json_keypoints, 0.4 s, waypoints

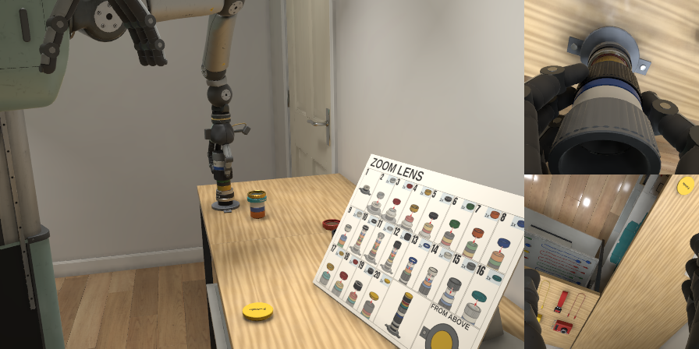R 515 45 1348, 0 0 -100, 0 100 0, 126, tips 0 -75 145, 23 74 147, 0 74 147, -23 74 147. L -128 679 973, 0 -2 -100, 96 -29 0, 52, tips 0 33 145, 23 -28 146, 0 -37 147, -23 -30 146. Base. Camera 1231 -270 1363, -75 61 -24, 64 77 -5
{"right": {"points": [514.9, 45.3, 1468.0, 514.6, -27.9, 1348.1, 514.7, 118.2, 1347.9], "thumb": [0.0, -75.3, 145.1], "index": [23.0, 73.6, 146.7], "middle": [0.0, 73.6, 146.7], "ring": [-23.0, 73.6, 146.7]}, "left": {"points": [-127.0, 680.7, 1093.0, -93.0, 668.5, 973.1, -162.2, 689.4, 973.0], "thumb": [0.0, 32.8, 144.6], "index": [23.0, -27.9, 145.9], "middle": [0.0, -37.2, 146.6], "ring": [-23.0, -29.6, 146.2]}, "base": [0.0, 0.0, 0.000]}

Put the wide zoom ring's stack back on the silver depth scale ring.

{"right": {"points": [515.3, 45.4, 1467.5, 515.1, -27.8, 1347.6, 515.2, 118.3, 1347.5]}, "left": {"points": [-127.1, 680.6, 1091.9, -101.0, 671.0, 971.7, -155.7, 688.1, 972.1], "thumb": [0.0, 15.2, 140.2], "index": [23.0, -21.2, 144.2], "middle": [0.0, -25.1, 144.6], "ring": [-23.0, -20.7, 144.3]}, "base": [0.0, -0.1, 0.000]}
